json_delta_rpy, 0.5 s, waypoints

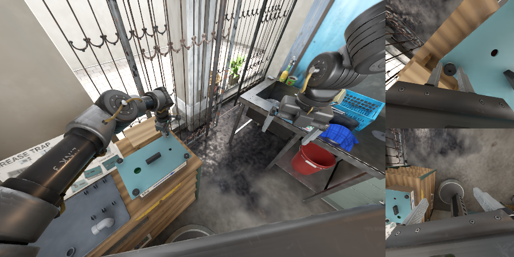R 358 -351 431, 0 0 -100, -58 -81 0, 110. L 656 67 155, 0 0 -100, -92 40 0, 36. Base. Camera 128 -12 767, 66 -10 -74, -15 -99 0

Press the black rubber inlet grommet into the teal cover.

{"right": {"position": {"x": 0.1, "y": 0.2, "z": 0.1}}, "left": {"position": {"x": -8.5, "y": 9.9, "z": 45.4}, "rotation": {"roll": 0.4, "pitch": -0.1, "yaw": 0.5}, "grip": 0.57}, "base": {"forward": 0.0, "left": 0.1, "turn_left": 0.0}}
